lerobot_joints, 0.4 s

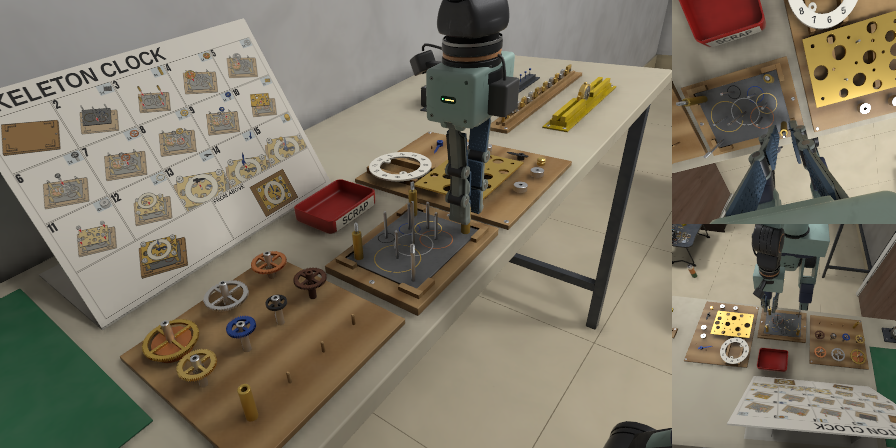R joints 6 24 -4 127 3 29 -12, 401 -64 53, -1 0 -100, -1 -100 0, 21. Torso joints 343. Base. Camera 130 451 396, 60 -60 -53, -75 -65 -11
{"j1.pos": 6.4, "j2.pos": 24.3, "j3.pos": -3.7, "j4.pos": 127.0, "j5.pos": 3.1, "j6.pos": 29.1, "j7.pos": -11.8, "grip.pos": 15, "t1.pos": 342.8, "forward.pos": 0.0, "left.pos": 0.0, "turn_left.pos": 0.0}

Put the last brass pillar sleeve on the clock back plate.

{"j1.pos": 1.2, "j2.pos": 17.7, "j3.pos": -3.6, "j4.pos": 126.2, "j5.pos": 1.9, "j6.pos": 36.4, "j7.pos": -5.7, "grip.pos": 19, "t1.pos": 342.8, "forward.pos": 0.0, "left.pos": 0.0, "turn_left.pos": 0.0}
